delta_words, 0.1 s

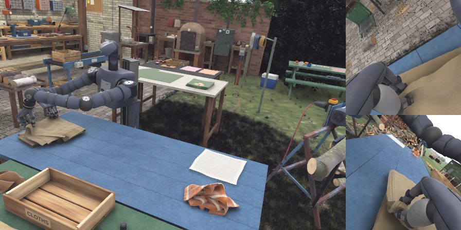R -753 743 1616, 31 94 -13, 83 -34 -44, 3, tips 16 36 125, 21 53 126, 9 53 126, -12 45 121, -27 48 110. L -833 742 1449, 27 96 -11, 93 -29 -24, 1, tips 20 -32 123, 21 -49 125, 4 -46 125, -12 -47 122, -27 -49 109. Base. Camera 1621, 3 38 93, 100 -9 0

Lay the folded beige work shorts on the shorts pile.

R left 11 down 9 away 5 tipnear 1 tipright 2 close 3t505543475i498473486m496487493r501497498l500500500 L left 12 down 10 away 7 tipnear 1 tipright 1 close 1t501463481i496524486m501511492r500500500l500500500 B500500500
